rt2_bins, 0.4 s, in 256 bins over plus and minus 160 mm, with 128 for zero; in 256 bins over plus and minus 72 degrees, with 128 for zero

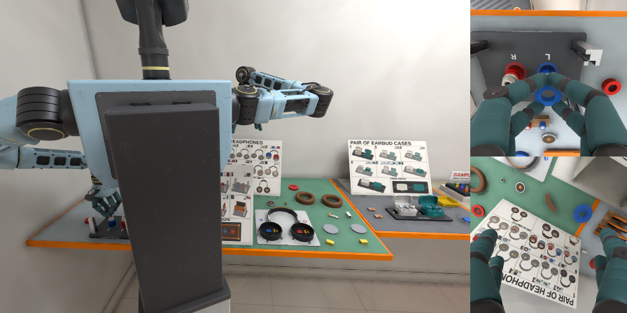R 332 -361 380, 0 0 -100, 0 100 0, 112, tips 19 -66 131, 19 66 131, -19 66 131, -19 -66 131. L 350 227 83, 3 0 -100, 41 91 1, 0, tips 19 4 129, 19 -8 129, -19 -12 130, -19 11 131. Base. Camera -522 27 590, 87 -35 -35, -37 -93 0

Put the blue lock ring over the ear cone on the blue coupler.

0 128 128 128 128 128 128 0 128 128 128 128 128 128 128 128 128 128 128 128 129 128 118 128 127 128 255 128 128 128 128 128 128 128 128 128 128 128 128 128 128 128
